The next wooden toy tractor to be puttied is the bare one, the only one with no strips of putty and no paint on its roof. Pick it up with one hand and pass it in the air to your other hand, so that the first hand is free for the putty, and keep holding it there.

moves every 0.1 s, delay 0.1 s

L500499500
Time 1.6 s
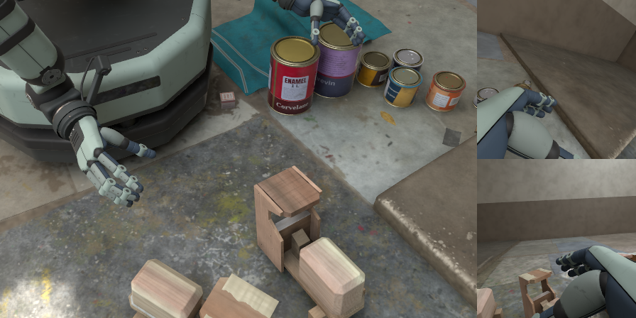C549 R467632360586547479495468406081t513490603i518589604m503590605r489590602e421553368 L549634444526537411406490469081t513510603i518411604m503411605r489410602e526586530

R500499500 Lt500501500i500498500
Lt500507497i500492496m500495498r500498499
Lt500514493i500486492m500490494r500492496
Lt499517489i500481487m500482488r500488493
Lt500515488i500485489m500487490r500482487
Lt499509492i500490491m500491493r500487490
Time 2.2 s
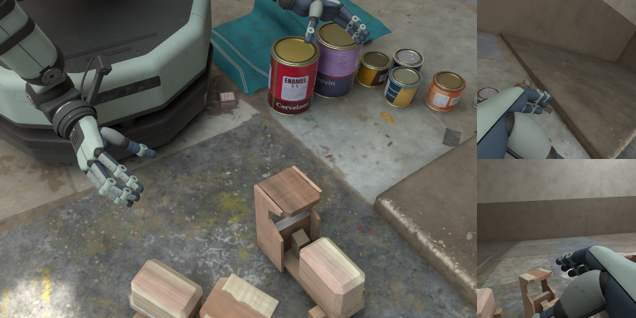C549 R467632360586547479495468406081t513490603i518589604m503590605r489590602e421553368 L549634444526537411406490469081t512525596i518397597m503398597r489401597e526586530

Lt501504495m500494495
Lr500496497
hold
L499499497501502499500r500499499
L499499492502505498500e503497498
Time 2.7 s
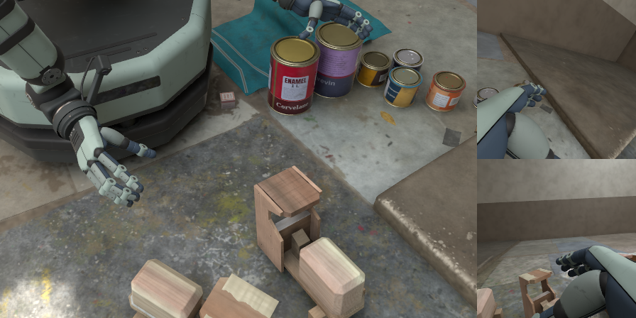C549 R467632360586547479495468406081t513490603i518589604m503590605r489590602e421553368 L549634444525537411405490469081t513531589i518390590m503389591r489389588e526586530

L498499485503509497500e506494497
L497499480504512497500e512490491
L497499476505514496500e520486483
L497499474506515495500e526482475
L496499472506516495500e524481475
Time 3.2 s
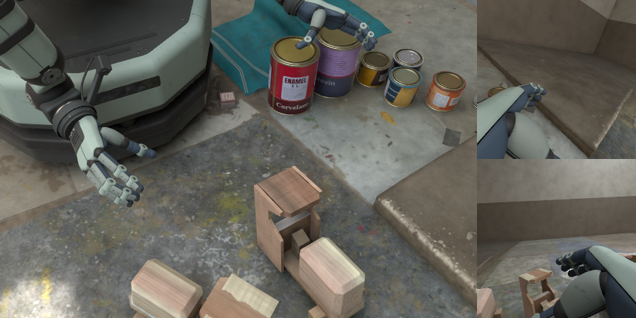C549 R467632360586547479495468406081t513490603i518589604m503590605r489590602e421553368 L548634434509543410401498489081t513531589i518390590m503389591r489389588e532582525

L495499471506516495500e517484481
L494500471506516494500e511490486
L494500471506517494500
L493501470506516495500
L493501470506516495500
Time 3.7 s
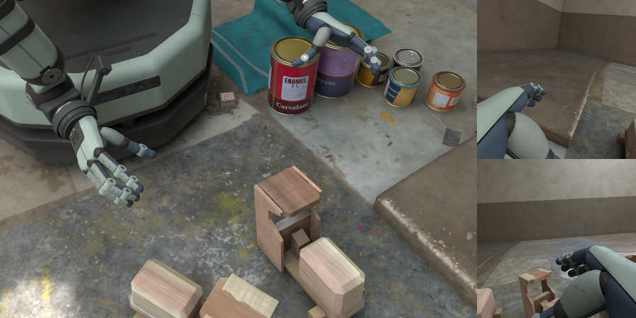C549 R467632360586547479495468406081t513490603i518589604m503590605r489590602e421553368 L544634417487553416402508520081t513531589i518390590m503389591r489389588e540575516

L492500469506516494500
L492501469506516494500
L491501468506516494500
L491500468506516494500
L491500467506516493500
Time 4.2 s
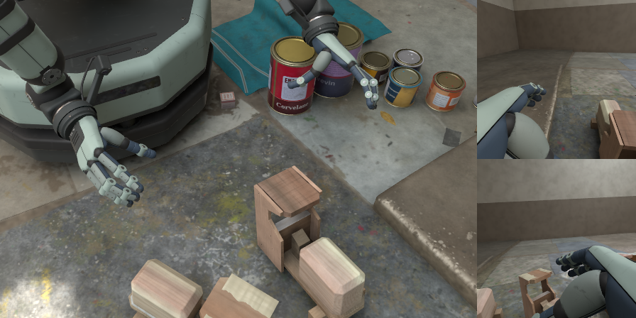C549 R467632360586547479495468406081t513490603i518589604m503590605r489590602e421553368 L538636400469564430415514550081t513531589i518390590m503389591r489389588e546571503

L491501467506516493500
L490500466506516493500
L489499466507515494500
L490499469506514494500
L491498473505512495500
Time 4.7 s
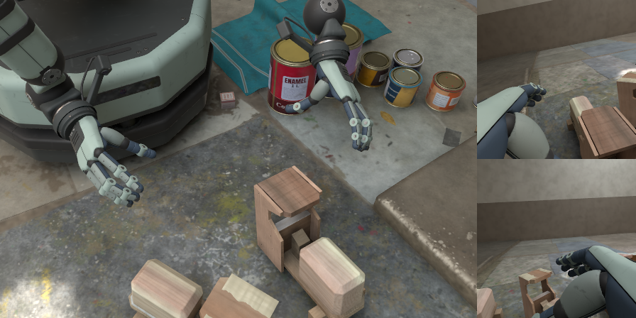C549 R467632360586547479495468406081t513490603i518589604m503590605r489590602e421553368 L532637382460576449435516575081t513531589i518390590m503389591r489389588e551562481

L493499479505509496500
L494498485503507497500
L496499491502504498500
hold
hold
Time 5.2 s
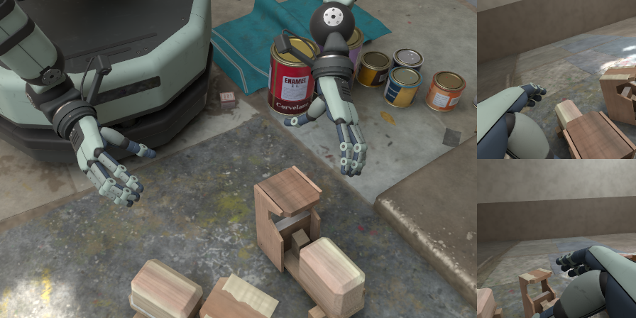C549 R467632360586547479495468406081t513490603i518589604m503590605r489590602e420553368 L529637373458581459447515584081t513531589i518390590m503389591r489389588e550557467

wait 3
L500498501
hold
hold
L499501499t499500501i500501501
L496506495m500501501r500501501
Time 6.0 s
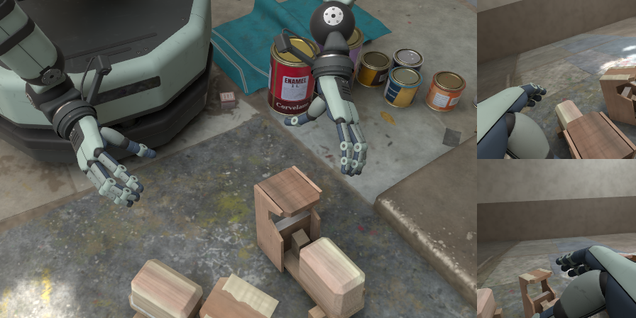C549 R467632360586547479495468406081t513490603i518589604m503590605r489590602e421553368 L529636374458581459447515584081t513531589i518390590m503389591r489389588e550557467

L493513491499500499500t500499502i500503502m500502502r500502502
L489521487t500498501i500503502m500501501r500503502
L487526484499501499500t500493505i500506504m500502501r500504503
L487526485t500498501i500502501m500503502
L489521487499500499500t500498501i500502501m500502501r500504503
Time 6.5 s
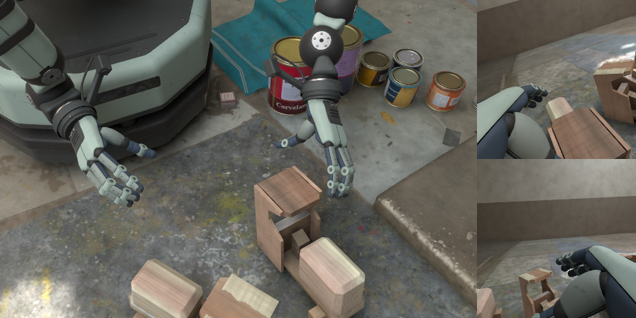C549 R467632360586547479495468406081t513490603i518589604m503590605r489590602e420553368 L524646368458581459448516584081t513529591i518393593m503391592r489392590e548563457

L492515491t500490506i500507504m500504502r500505504
L494511494t500500501i500502502m500502502r500502502
L496505497t500498502i500505504m500505504r500504503
Lt500505496m500507506r500505503
L500500500i500504503r500505503
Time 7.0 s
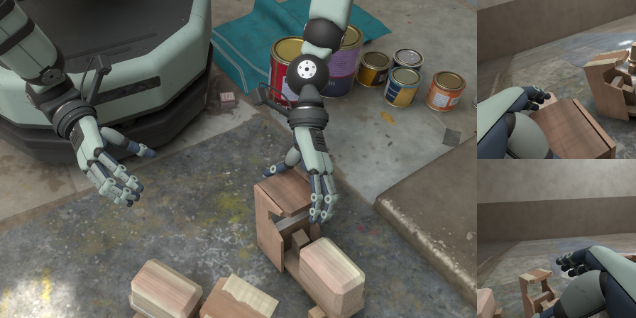C549 R467632360586547479495468406081t513490603i518589604m503590605r489590602e420553368 L520654363459581458448517584081t513525594i518398596m503395595r489397594e545569449

Li500504503r500505503
Li500504503m500505503r500504503
Li500505503m500505503r500504503
Li500506504m500505503r500504503
Lt499500500i500506503m500505503r500505503
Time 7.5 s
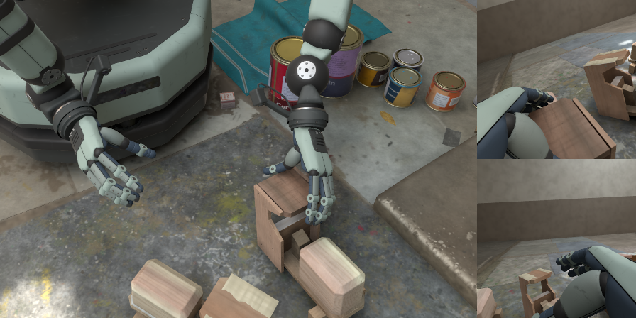C549 R467632360586547479495468406081t513490603i518589604m503590605r489590602e420553368 L520654363459581458448517584081t513529591i517405601m503404602r490404599e545569449

Li500506503m500505503r500506502
Li500505502m500505502r500506501
Li500504501m500505501r500505500
Li500504501m500505500r500505500
Li500505500m500505500r500506500
